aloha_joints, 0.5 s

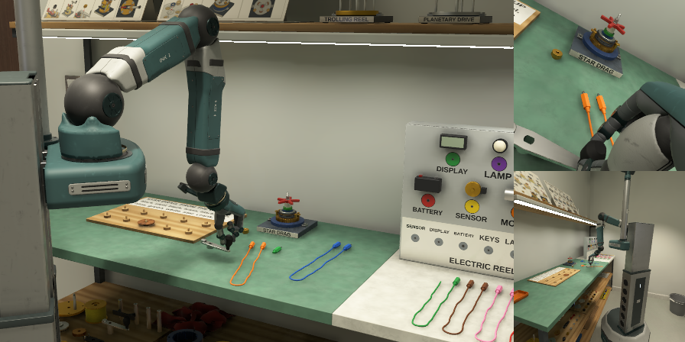R joints -37 59 127 -45 16, 394 286 880, -5 16 -99, 91 42 2, 7, tips 15 32 124, 15 65 125, 7 43 68. Torso joints 810. Base. Camera 19 -1325 1462, 26 94 -23, 96 -27 0
[-0.654, 1.028, 2.210, -0.781, 0.272, 0.07, 0.015, 0.032, 0.124, 0.015, 0.065, 0.125, 0.007, 0.043, 0.068, 0.810, 0.000, 0.000, 0.000]

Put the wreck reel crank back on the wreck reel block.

[-0.654, 1.015, 2.212, -0.769, 0.273, 0.00, 0.017, 0.045, 0.120, 0.017, 0.052, 0.121, 0.007, 0.043, 0.064, 0.810, 0.000, 0.000, 0.000]
